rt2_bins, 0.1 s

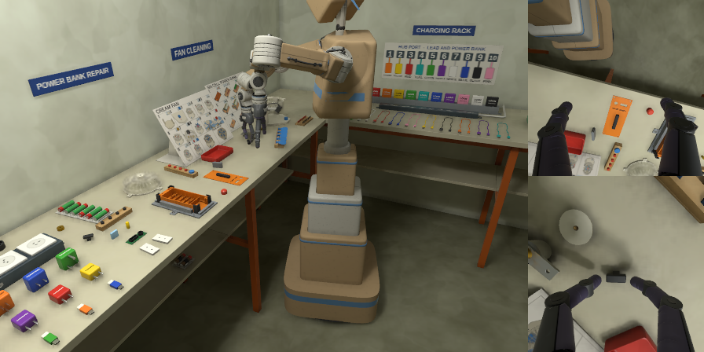R 467 -126 883, -1 0 -100, -62 78 0, 42, tips 0 -30 146, 0 29 146. L 315 279 1048, 1 0 -100, 0 100 0, 126, tips 0 75 146, 0 -74 147. Base. Camera 28 1648 1587, 18 -87 -46, -98 -18 -4

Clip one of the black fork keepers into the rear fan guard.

0 128 128 127 128 128 128 168 128 128 128 128 128 128 128 128 128 128 128 128 0 128 128 128 128 128 128 128 128 128
